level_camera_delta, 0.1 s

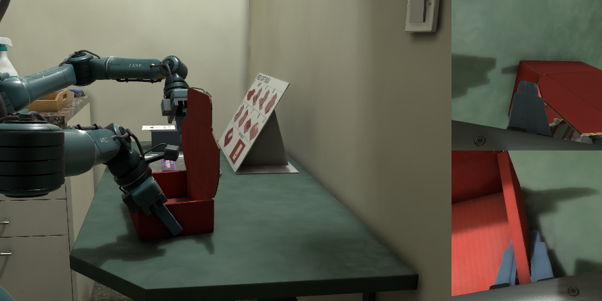R -97 363 885, 53 83 17, 30 0 -95, 9. L -104 256 1198, 17 83 -54, 25 -56 -79, 0. Base. Camera 1185, 0 23 97, 100 -1 0

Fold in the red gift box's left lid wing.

R502504499500501499497 L515494479494500497504 B500500500
